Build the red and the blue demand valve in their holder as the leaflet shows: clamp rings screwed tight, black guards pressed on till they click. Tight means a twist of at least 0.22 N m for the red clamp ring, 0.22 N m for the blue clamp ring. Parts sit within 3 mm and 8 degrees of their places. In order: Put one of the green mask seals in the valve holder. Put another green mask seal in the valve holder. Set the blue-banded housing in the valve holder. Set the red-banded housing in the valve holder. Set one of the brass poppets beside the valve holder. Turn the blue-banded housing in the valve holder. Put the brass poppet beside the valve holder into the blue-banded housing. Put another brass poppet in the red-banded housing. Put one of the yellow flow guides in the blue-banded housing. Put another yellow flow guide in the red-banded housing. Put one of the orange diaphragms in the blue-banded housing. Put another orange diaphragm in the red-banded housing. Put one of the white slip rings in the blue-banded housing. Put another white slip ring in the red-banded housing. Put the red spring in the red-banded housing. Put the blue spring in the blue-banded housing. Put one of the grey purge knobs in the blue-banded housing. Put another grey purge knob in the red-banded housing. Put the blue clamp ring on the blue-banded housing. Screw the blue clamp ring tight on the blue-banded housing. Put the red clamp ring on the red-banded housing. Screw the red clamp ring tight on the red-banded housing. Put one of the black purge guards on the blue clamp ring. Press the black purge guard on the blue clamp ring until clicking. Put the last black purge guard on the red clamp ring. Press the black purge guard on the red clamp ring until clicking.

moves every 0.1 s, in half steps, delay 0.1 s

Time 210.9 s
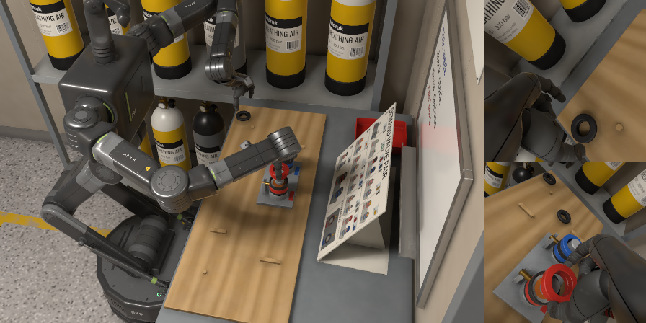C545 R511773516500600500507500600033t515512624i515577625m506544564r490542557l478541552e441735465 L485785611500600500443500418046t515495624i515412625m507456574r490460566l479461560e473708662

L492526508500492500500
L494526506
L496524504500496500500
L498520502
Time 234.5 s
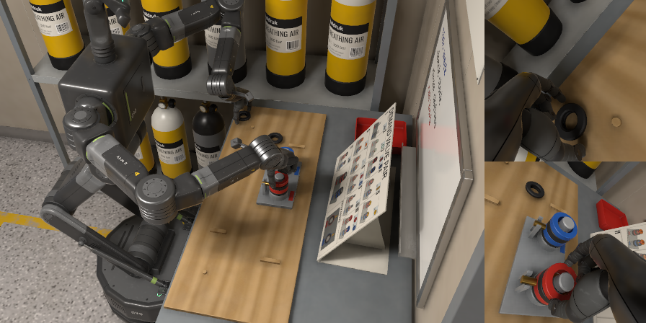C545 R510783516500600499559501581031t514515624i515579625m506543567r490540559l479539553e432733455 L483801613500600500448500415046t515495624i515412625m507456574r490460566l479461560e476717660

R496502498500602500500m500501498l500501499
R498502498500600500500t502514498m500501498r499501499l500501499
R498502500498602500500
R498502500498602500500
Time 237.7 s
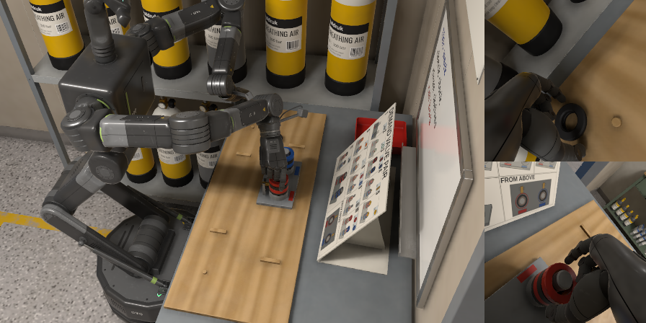C545 R510783516500600500521500402044t515506624i515588625m506543569r490542560l479539554e452710487 L483801613500600500448500415046t515495624i515412625m507456574r490460566l479461560e477717660

R498498500502390500500l500500502e452482419
R496498500502392500500r500500502
R496496498502390500500r500500502l501500502
R496500498502392500500e446506429
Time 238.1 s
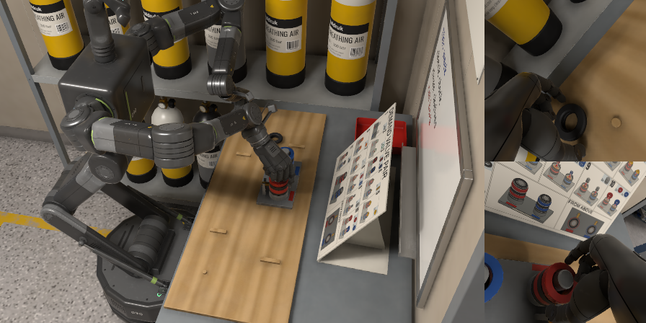C545 R510783516499600500583500444043t515507624i515587625m506543574r490539564l478539557e444706471 L484801613500600500448500415046t515495624i515412625m507456574r490460566l479461560e476717660

R498498498502392500500r500501501l500500502
R500498498502406498500l500500501
R500496498502420498500e473506471
R500498498502428500500
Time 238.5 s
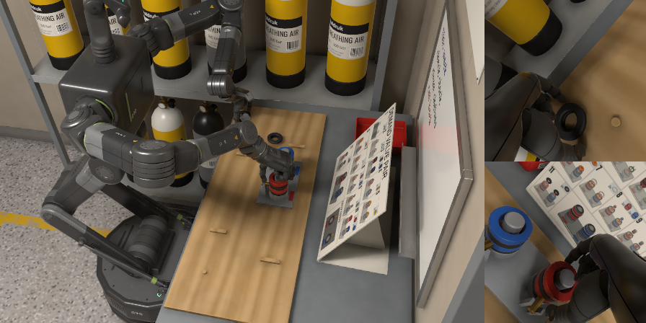C545 R510783516499600499599501513043t515507624i515587625m506543574r490540566l479539559e434708459 L483801613500600500448500415046t515495624i515412625m507456574r490460566l479461560e477717660

R500496500502430500500
R500496500502434498500e496556482
R500498500500434498500e500582484
R498498498500428500500e504600492
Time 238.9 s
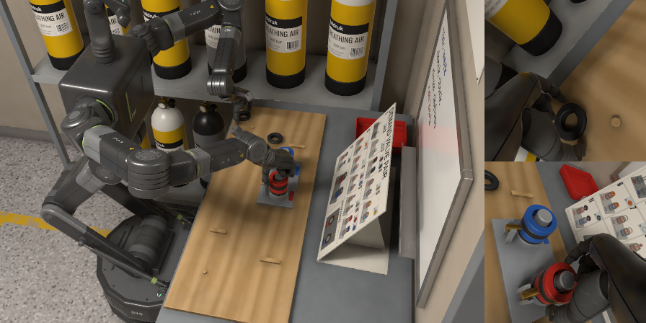C545 R510783516500600500582500558043t515507624i515587625m506543574r490540566l479539559e432713455 L483801613500600500448500415046t515495624i515412625m507456574r490460566l479461560e477717660

R498498498500416500500e522606515
R498500498500408500500
R498500500500398500500
R498498502500400498500
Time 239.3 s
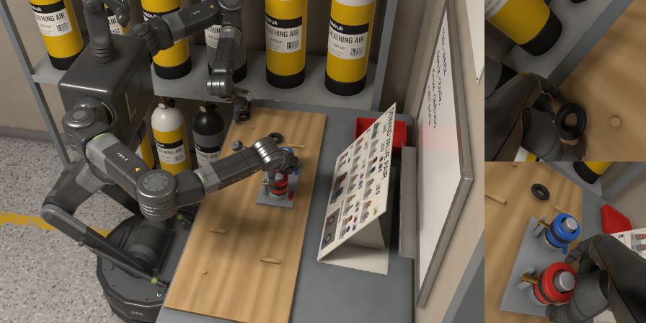C545 R510783516499600499539501592043t515507624i515587625m506543574r490540566l479539559e435732457 L483801613500600500448500415046t515495624i515412625m507456574r490460566l479461560e477717660

R498498504502416500500
R498496502500442500500
R498496500498470500500
R498496498498490498500
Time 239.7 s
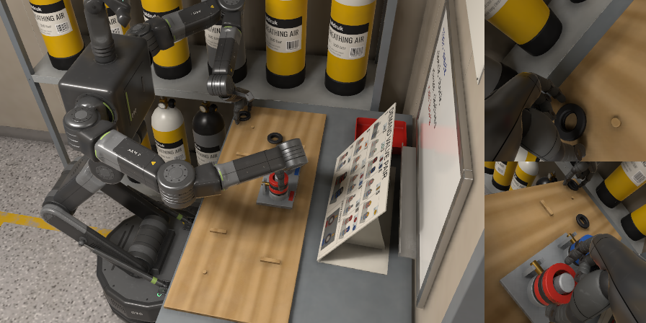C545 R510783516500600501483499599043t515507624i515587625m506543574r490540566l479539559e445735469 L484801613500600500448500415046t515495624i515412625m507456574r490460566l479461560e477717660

hold
R498498500500500500500
hold
Ri500499500
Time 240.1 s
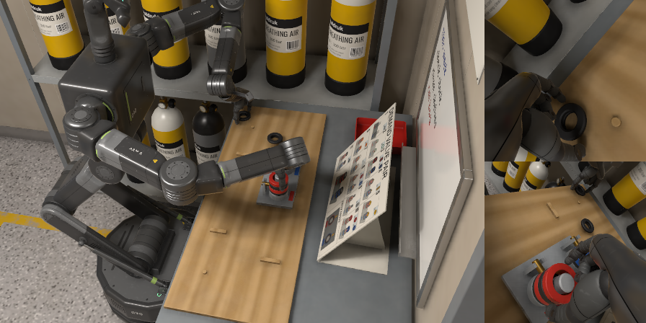C545 R510783516500600500479500598043t515507624i515587625m506543574r490540566l479539559e446734471 L483801613500600500448500415046t515495624i515412625m507456574r490460566l479461560e477717660

Rt500506500i500493500
R498498498500502500500t500511500i500489500
R498498498500504500500t500504500i500496500
R498498500500506500500t501508499i501492499m500500498r500500498l500501498
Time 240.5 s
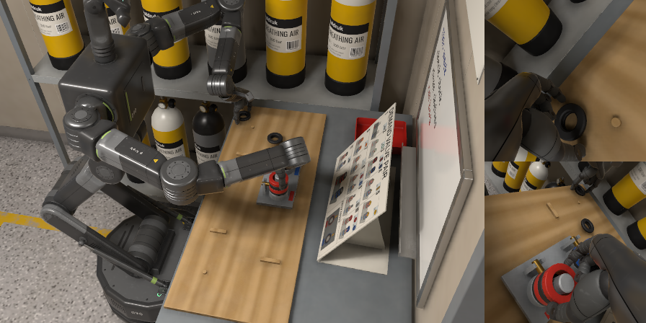C545 R510783516500600500479500598035t515512624i515581625m506543574r490540566l479539559e446735471 L484801613500600500448500415046t515495624i515412625m507456574r490460566l479461560e477717660

R496498500500516500500t501512499i501487499m500500497r500500497l501500497
R496500500500530500500t501513499i501487499m500500497r500500497l501501497
R498500498498554500500t501515498i501485498m500500497r500500497l501501498
R498502498498578500500t502516498i501485498m500500497r500500497l500500498
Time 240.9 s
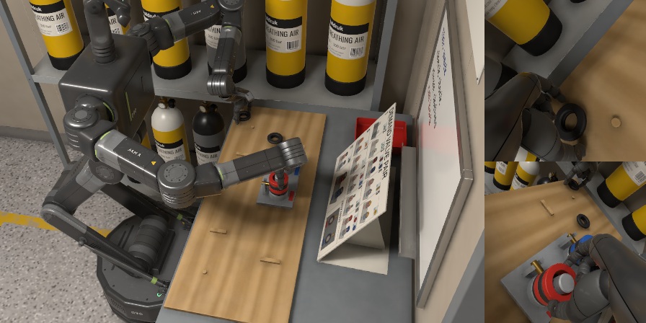C545 R510783516500600500490500600032t514514624i515579625m506543571r490540563l479539557e443735468 L484801613500600500448500415046t515495624i515412625m507456574r490460566l479461560e477717660

R498504498500596498500m500500497r500500497l500500498
R498502498500600498500m500500497r500500497l500500498
R498502498500600500500
R498502500500600500500m500500497r500501497l500501498
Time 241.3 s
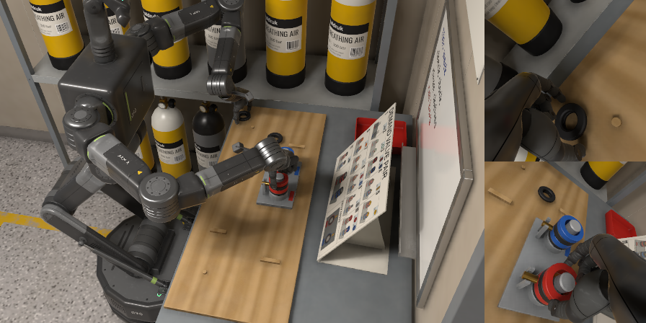C545 R510783516500600499548501588032t514515624i515579625m506543567r490540560l479540554e434734456 L483801613500600500448500415046t515495624i515412625m507456574r490460566l479461560e476717660

R496502500500602500500
R496502500500602500500
R498502500498600500500m500501498r499501499l500501499
R498502500498602500500
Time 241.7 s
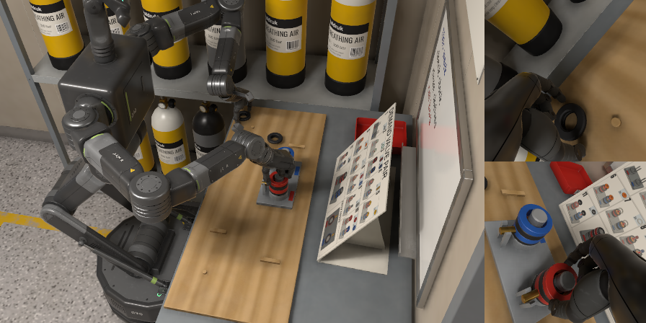C545 R510783516499600500593501537031t514515624i515579625m506543564r490541557l478541552e431728453 L484801613500600500448500415046t515495624i515412625m507456574r490460566l479461560e477717660

R498502498498602500500
R498502498498602500500t503514498m500501500r500502499
R498504498498602500500
R498502500498602500500
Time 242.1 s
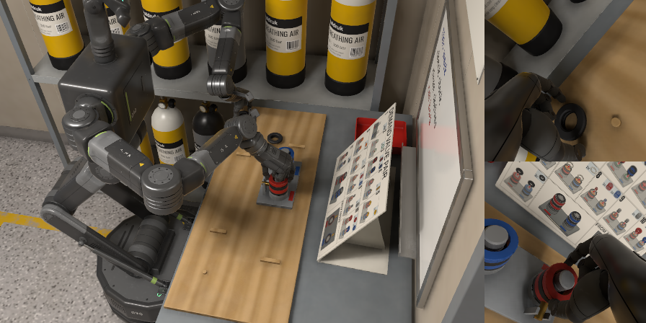C545 R510783516500600501595501469032t515515624i515579625m506545563r490542556l478542551e438729460 L483801613500600500448500415046t515495624i515412625m507456574r490460566l479461560e477717660

R498502500498604502500
R498502500498602502500
R498502498498602502500
R496502500498602502500
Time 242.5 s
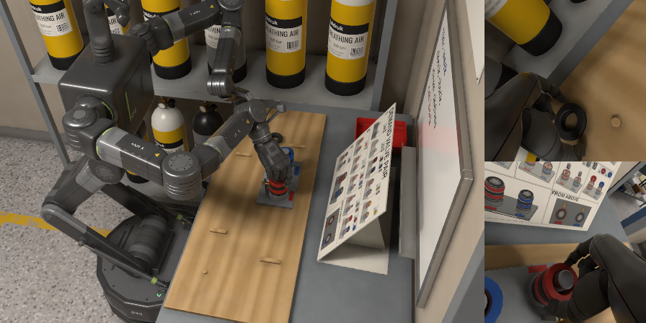C545 R510784516501600501553501415033t515515624i515579625m506545563r490543556l478542551e448732474 L483801613500600500448500415046t515495624i515412625m507456574r490460566l479461560e477717659

R496504500498602504500
R496502500500602504500
R496500498500602502500
R496500500500592500500
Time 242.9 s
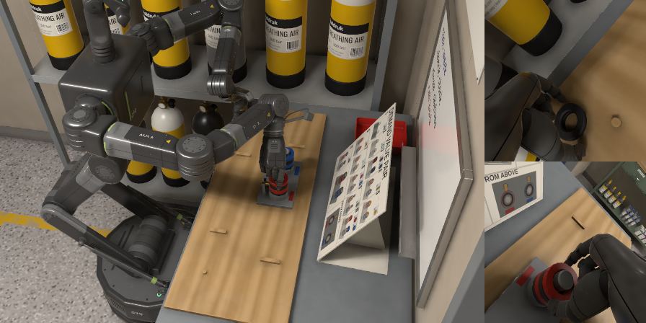C545 R510784516500600501486501401032t515515624i515579625m506545563r490543556l478542551e455730490 L483801613500600500448500415046t515495624i515412625m507456574r490460566l479461560e477717659

R498498500500572500500
R498498500500546502500
R496500500500524502500
hold
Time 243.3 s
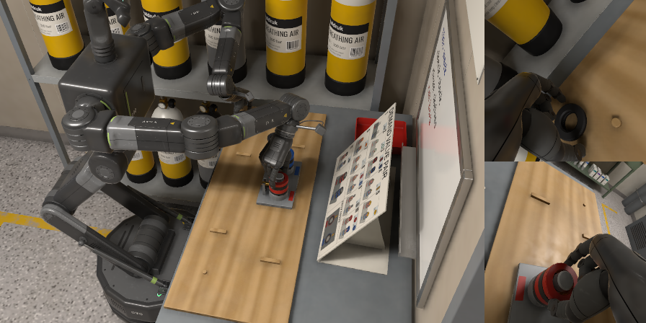C545 R510784516500600500439500420032t515515624i515579625m506545563r490543556l478542551e458724500 L484801613500600500448500415046t515495624i515412625m507456574r490460566l479461560e477717659

hold
hold
R498498500500498500500t501508499i501491499
R498498500500494500500t500501500i500499500e500492502
R498498500500486500500t500499500i500501500e498482498
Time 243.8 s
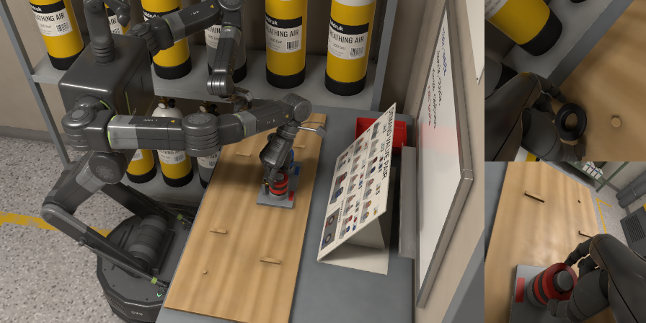C545 R510784516500600500437500423033t515514624i515579625m506545563r490543556l478542551e458724501 L483801613500600500448500415046t515495624i515412625m507456574r490460566l479461560e477717660

R498498500502474500500t500499500i500501500e496472492
R496498498502442500500t500498500i500501500
R498496498500408500500t500497500i500502500
R496496498500388500500t499493500i500506500m500499504r500499502l500499501e479454439
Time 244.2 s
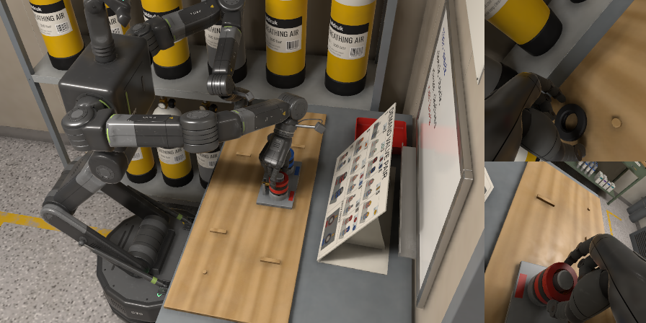C545 R510784516500600500454501411037t516512624i515582625m506545563r490543556l478542551e457719499 L484801613500600500448500415046t515495624i515412625m507456574r490460566l479461560e476717660

R496496498500386500500i500505500m500498507r500498506l501498505
R496496498500386500500t499497500m500498507r500499504l500499503
R498498498500386500500m500500506r500497504l501498504
R498498500500388500500t500501500m500500504r500498504l501498503
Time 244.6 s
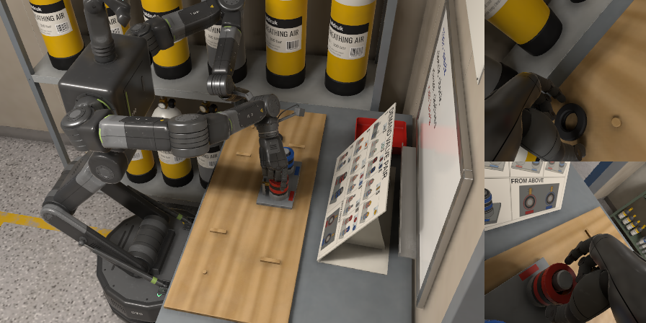C545 R510784516500600500530500405044t515506624i515587625m506543570r490542560l478540555e452711485 L483801613500600500448500415046t515495624i515412625m507456574r490460566l479461560e477717660

R498498500502386500500i500499500
R498496500502386500500r500500502l500500502e442494413
R496496498502390500500m500500501r500500502
R498496498502410498500
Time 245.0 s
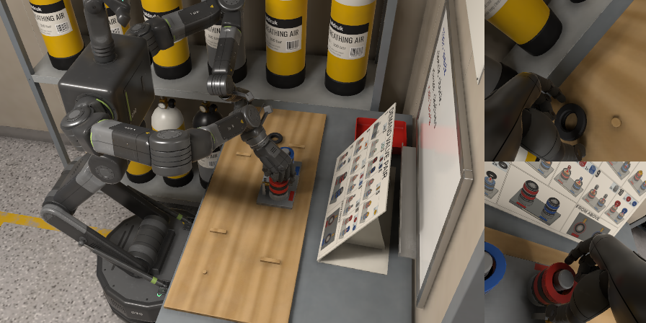C545 R510784516499600500589501454043t515507624i515587625m506543573r490540564l479538558e442709468 L484801613500600500448500415046t515495624i515412625m507456574r490460566l479461560e477717660

R498496498502438498500r500501501l500501501e469506461
R500498498502466498500r500501501
hold
R500498500
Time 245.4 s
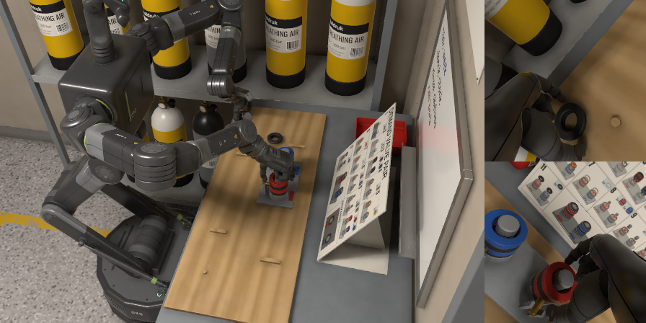C545 R510783516500600500600500501043t515507624i515587625m506543574r490540566l478539559e435710460 L483801613500600500448500415046t515495624i515412625m507456574r490460566l479461560e477717660

R498496500500502500500
hold
R498498500
Rt500505500i500495500
Rt500511500i500489500
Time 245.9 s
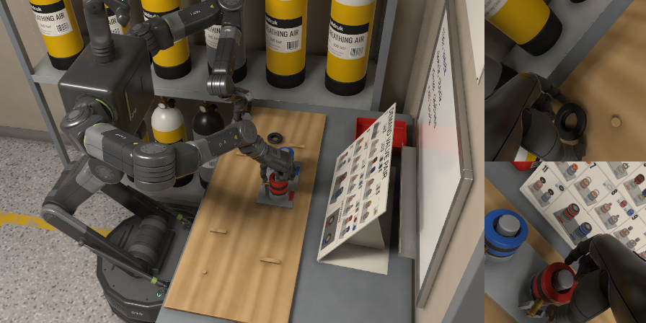C545 R510783516500600500600500501043t515507624i515587625m506543574r490540566l478539559e435710459 L483801613500600500448500415046t515495624i515412625m507456574r490460566l479461560e477717660

Rt500503500i500497500
Rt501508499i501492499m500500498r500500498l501500498
Rt501513498i501487498m500500497r500500497
R498502500t501516498i501484498m500500497r500500497l501500497
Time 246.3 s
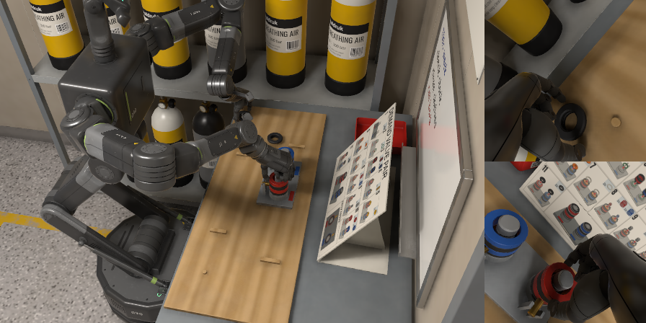C545 R510783516500600500600500501032t515514624i515579625m506543573r490540565l479539558e435710459 L483801613500600500448500415046t515495624i515412625m507456574r490460566l479461560e477717660

R498504500t501517498i502482498m500500497r500500497
R498506500t501518497i502482497m500500497r500500497l500500498
Rm500500497r500500497l500500498
Rm500500497r500500497l500500498
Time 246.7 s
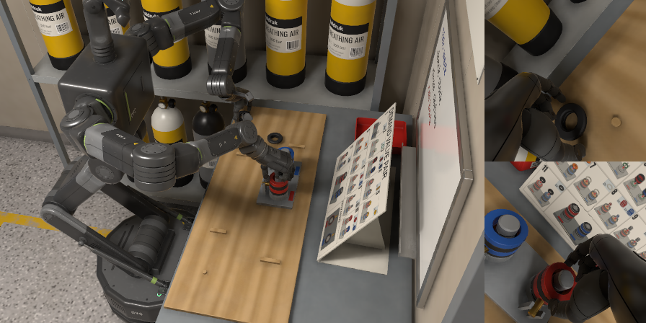C545 R510784516500600500600500501031t515515624i515578625m506543569r490540561l479540555e435710459 L483801613500600500448500415046t515495624i515412625m507456574r490460566l479461560e477717660

R498506500
Rm500500497r500501497l500501498
R496506500500504502500
R496506500500510502500
R496506500500524500500m500501498r499501499l500501498
